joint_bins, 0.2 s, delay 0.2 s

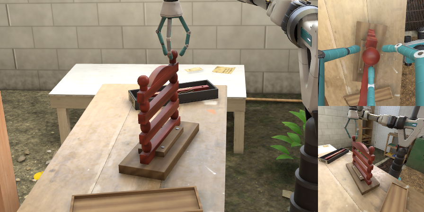R joints 116 74 -93 121 106 -103 -88, 468 -371 1056, 0 0 -100, -74 67 0, 54, tips 0 -33 199, 29 17 200, -29 17 199. Torso joints 322. Base. Camera 494 1457 1612, 2 -92 -39, -100 0 -4

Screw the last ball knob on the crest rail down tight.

130 128 126 127 129 128 47 77 128 129 128 127 127 128 129 127 128 128 128 128 128
